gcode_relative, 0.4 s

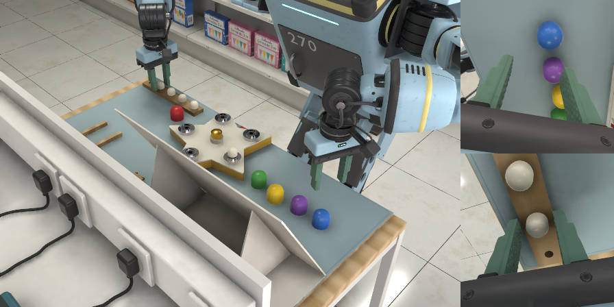R 355 -375 39, 0 1 -100, 100 -7 0, 35. L 432 283 118, 0 0 -100, 92 -39 1, 51. Base. Camera 1117 694 809, -55 -56 -62, -71 71 -1

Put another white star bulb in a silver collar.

T1 G91 G1 X0.0 Y0.0 Z-1.6 A0.0 B0.0 C0.0 S18.0
